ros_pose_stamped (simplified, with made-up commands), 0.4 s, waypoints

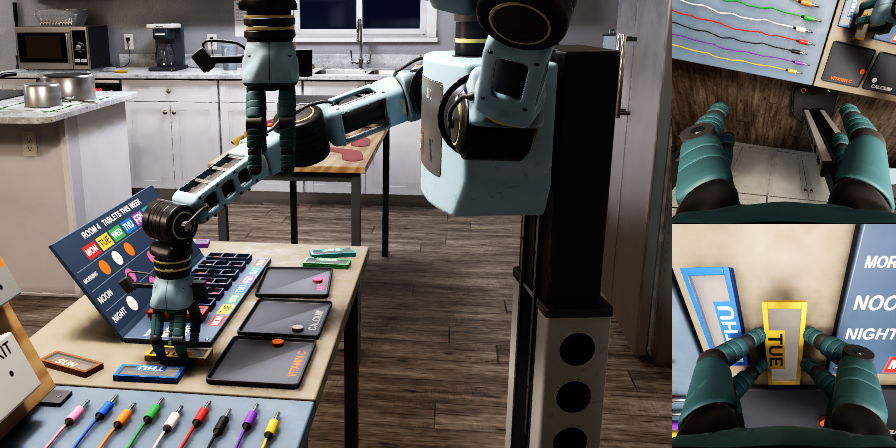R 538 35 20, 0 0 -100, -16 -99 0, 35, tips 19 -25 131, 19 26 131, -19 26 131, -19 -26 131. L 359 313 399, 0 0 -100, 0 -100 0, 112, tips 19 66 131, 19 -66 131, -19 -66 131, -19 66 131. Base. Camera 318 1277 572, -3 -96 -26, -100 4 -1
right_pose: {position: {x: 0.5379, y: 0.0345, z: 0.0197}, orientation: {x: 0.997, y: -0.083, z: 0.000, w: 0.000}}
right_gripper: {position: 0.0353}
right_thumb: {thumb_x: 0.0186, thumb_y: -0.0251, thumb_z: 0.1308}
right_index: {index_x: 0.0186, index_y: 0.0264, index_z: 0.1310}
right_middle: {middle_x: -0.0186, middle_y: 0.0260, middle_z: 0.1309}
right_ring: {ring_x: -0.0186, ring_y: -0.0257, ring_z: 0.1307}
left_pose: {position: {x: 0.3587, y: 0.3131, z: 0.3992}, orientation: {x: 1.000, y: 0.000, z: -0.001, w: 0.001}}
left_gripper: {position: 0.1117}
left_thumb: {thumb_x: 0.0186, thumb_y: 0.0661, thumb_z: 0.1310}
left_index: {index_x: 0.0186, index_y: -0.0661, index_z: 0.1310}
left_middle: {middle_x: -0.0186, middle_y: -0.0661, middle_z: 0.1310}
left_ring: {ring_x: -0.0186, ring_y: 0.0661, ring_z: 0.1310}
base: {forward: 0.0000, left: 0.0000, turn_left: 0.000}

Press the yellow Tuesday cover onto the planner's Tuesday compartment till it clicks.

right_pose: {position: {x: 0.5390, y: 0.0133, z: 0.0477}, orientation: {x: 0.957, y: -0.290, z: 0.000, w: 0.002}}
right_gripper: {position: 0.0205}
right_thumb: {thumb_x: 0.0186, thumb_y: -0.0118, thumb_z: 0.1271}
right_index: {index_x: 0.0186, index_y: 0.0055, index_z: 0.1240}
right_middle: {middle_x: -0.0186, middle_y: 0.0060, middle_z: 0.1251}
right_ring: {ring_x: -0.0186, ring_y: -0.0070, ring_z: 0.1250}
left_pose: {position: {x: 0.3582, y: 0.3128, z: 0.3995}, orientation: {x: 1.000, y: 0.000, z: -0.001, w: 0.001}}
